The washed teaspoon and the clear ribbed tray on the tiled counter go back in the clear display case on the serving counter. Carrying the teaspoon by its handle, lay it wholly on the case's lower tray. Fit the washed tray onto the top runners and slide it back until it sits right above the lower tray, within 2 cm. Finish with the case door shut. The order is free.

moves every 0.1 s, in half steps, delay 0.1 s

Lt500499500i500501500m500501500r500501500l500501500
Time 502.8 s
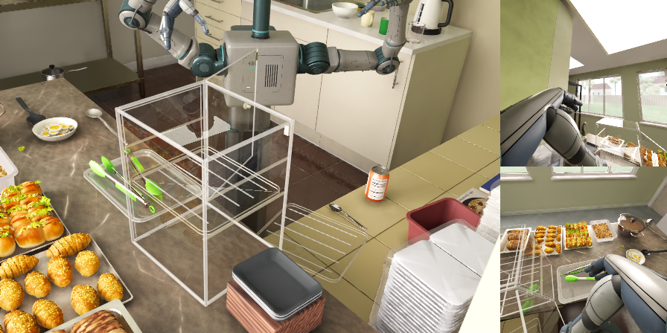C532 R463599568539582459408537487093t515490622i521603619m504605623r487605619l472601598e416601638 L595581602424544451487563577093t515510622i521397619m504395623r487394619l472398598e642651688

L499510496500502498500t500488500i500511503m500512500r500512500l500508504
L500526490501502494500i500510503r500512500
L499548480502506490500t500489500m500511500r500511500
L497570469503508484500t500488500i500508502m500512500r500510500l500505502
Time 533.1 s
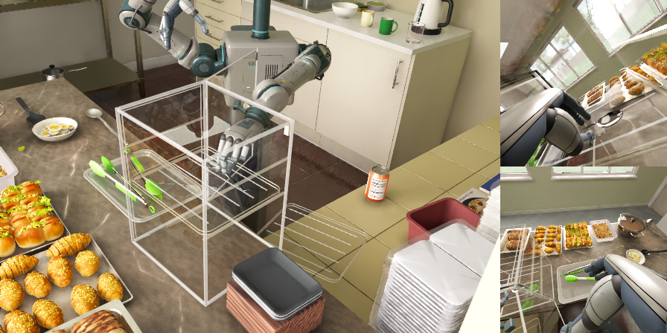C532 R463599568539582459408537487093t515490622i521603619m504605623r487605619l472601598e416601638 L495656493477590463549543576022t514473623i524436623m506436623r491469578l482467570e559625604

L541470532491500505500t500500499
L564476550495500503500t501495499
L576488562t501494499
L584498563502502498500
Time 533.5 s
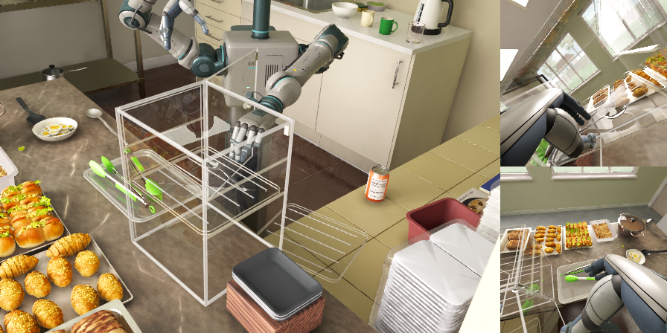C532 R464599568539582459408537487093t515490622i521603619m504605623r487605619l472601598e416601638 L507651502475588459547548574020t515471623i524436623m506436623r491469578l482467570e576607612

L588506556504502499500
L594512541504500499500
L599520523e594512522
L596526507e592538510
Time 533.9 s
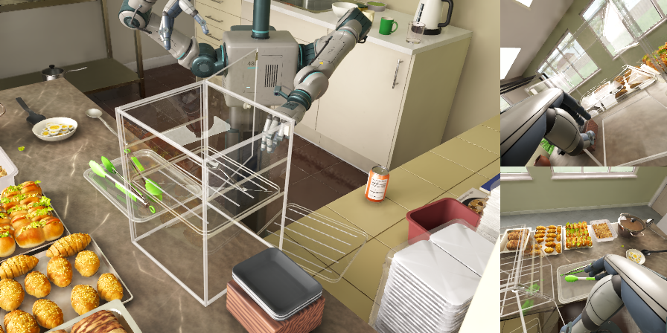C532 R463599568539582459408537487093t515490622i521603619m504605623r487605619l472601598e416601638 L525652511475588460547547575018t515469622i524436623m506436623r491469578l482467570e590601619

L592528494502502498500e579550504
L575526489e560548502
L553518489e540538501
L529512495
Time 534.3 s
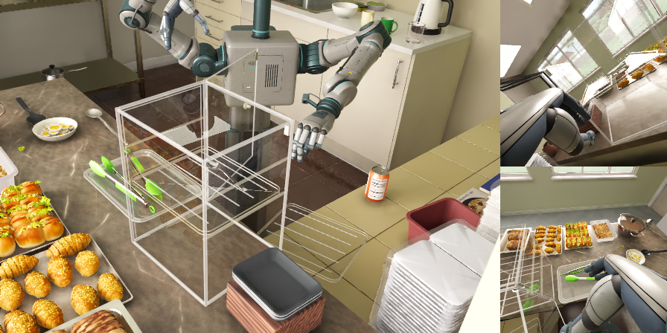C532 R464599568539582459408537487093t515490622i521603619m504605623r487605619l472601598e416601638 L545658510475589462548546575018t515469622i524436623m506436623r491469578l482467570e609612621

L513504498
L502500500
hold
hold
Lt500501500i500498500m500499500
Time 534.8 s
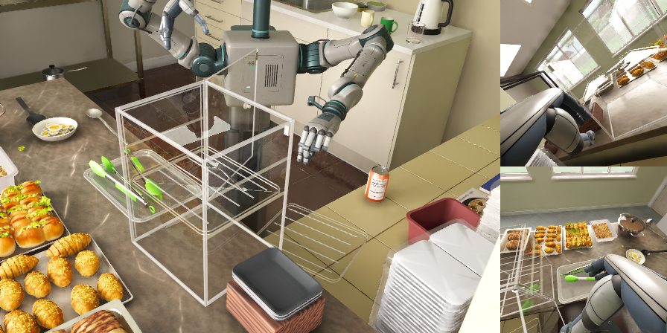C532 R463599568539582459408537487093t515490622i521603619m504605623r487605619l472601598e416601638 L546659510475589462548545575018t515469622i524436623m506436623r491469578l482467570e610613621

Lt499509501i500488501m500493501r499499506l500500501
Lt499523502i499474500m500480503r498490524l499496513
Lt500534500i498467497m499468501r496462541l494475532
Lt501530498i497474495m498473500r497437534l491446530
Lt501519497i498486496m498479497r498439515l492440513
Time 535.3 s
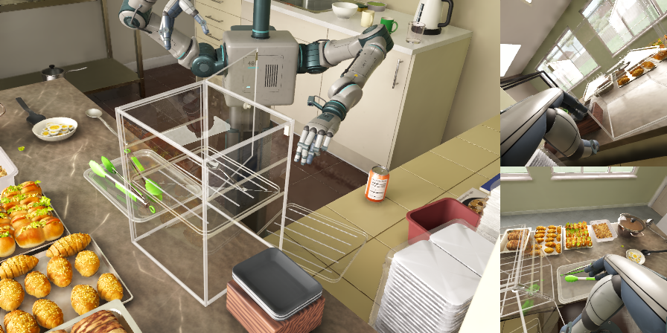C532 R463599568539582459408537487093t515490622i521603619m504605623r487605619l472601598e416601638 L546659510475589462548545575074t515497624i523405622m505410625r488446614l478454596e610613621

Lm499489498r500465501l495460498
Lr500485497l499481494
Lr500495498l500492496
L502502500t500487500i500510503m500512500r500509499l501505502
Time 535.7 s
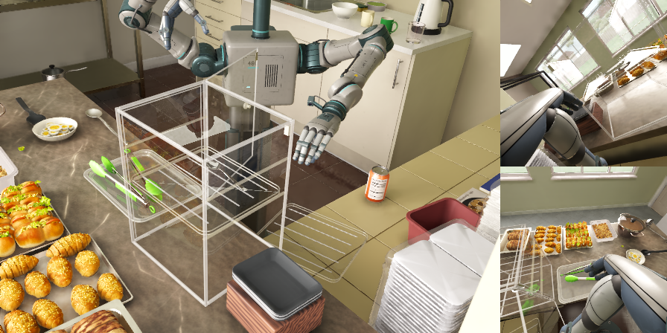C532 R464599568539582459408537487093t515490622i521603619m504605623r487605619l472601598e416601638 L546659510475589462548545575093t515510622i521397619m504396623r487397621l471402601e610613621

L504506503m500512500
L503508505t500488500m500511500r500510499
Lt499488500i500508502m500511500r500510499l500504502
Lt499489500i500518501m500512500r500511500
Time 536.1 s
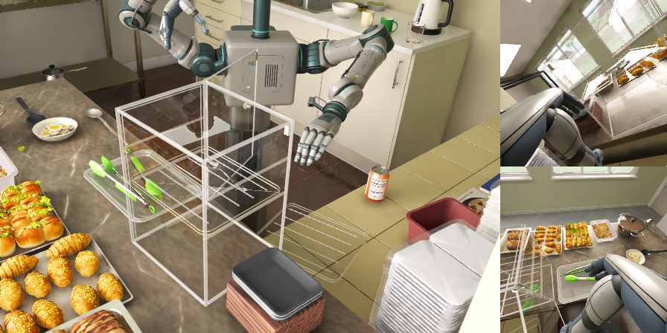C532 R464599568539582459408537487093t515490622i521603619m504605623r487605619l472601598e416601638 L547660510476589462548545575076t516497622i521406622m504407623r487407620l472407602e611613621

L500500500t500492500m500512500r500513500l500505502
Lt500494500i500511500m500512500r500512500l500509503
Lt500496500i500511500m500513500r500512500l501510503
Lt500496500i500505500m500508500r500511500l501510502
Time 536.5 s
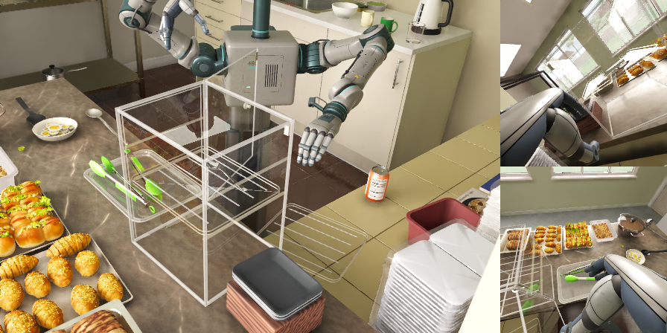C532 R463599568539582459408537487093t515490622i521603619m504605623r487605619l472601598e416601638 L547660510476589462548545575048t515486622i521424623m504422623r487422619l472413605e611613621

L496498499501498504500t500494500i500506500m500506500r500505500l500511502
L490496498502498511500t500492500i500504500r500503500l500510501
L482494499503496517500t500492500i500503500l500507501
L476492496504492525500t500498499i500503499m500502499
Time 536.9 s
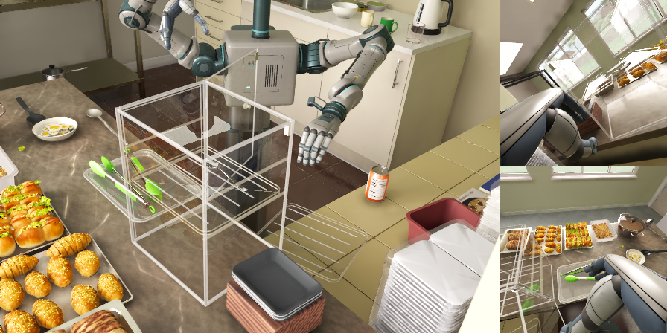C532 R463599568539582459408537487093t515490622i521603619m504605623r487605619l472601598e416601638 L545659510471588463545547576030t515478622i521432623m504432623r487431619l472428608e611614621

L471488493506490534500t501488496i500508498m500505498r500501500
L471486491509486540500t500497500i500501500m500501500
L474484485510480548500t501489497i500504499m500503499
L477486482511476553500t502482494i499509498m500504499
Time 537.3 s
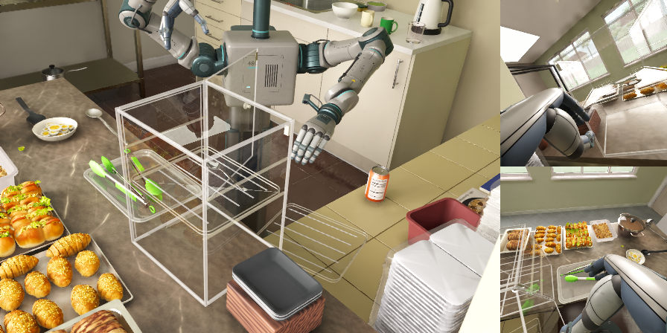C532 R464599568539582459408537487093t515490622i521603619m504605623r487605619l472601598e416601638 L539656508452580463524552582019t516470621i521437622m504435622r487432619l472430608e609615619

L484490477515470555500t499503502i500496501m500498501l500498500e488506488
L495496471520464558500t499510504e488512486
L510506467524458561500m500496501e488512486
L520520467526452559500e486512485
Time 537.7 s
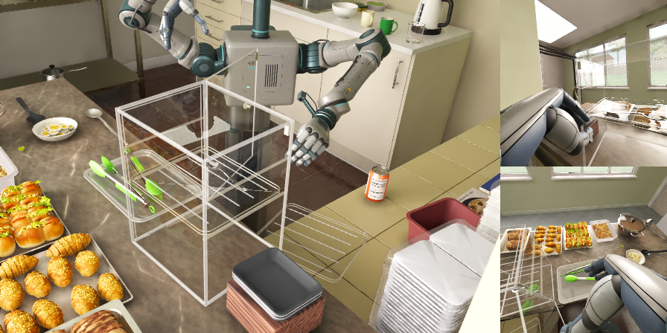C532 R463599568539582459408537487093t515490622i521603619m504605623r487605619l472601598e416601638 L535654503431559458481542589020t515469622i521434623m504434623r487433619l472429608e607617616

L531536473531448554500e486512485
L538558480537444553500e486514485
L542578491544440550500e484514485
L544596506549438545500e482512485
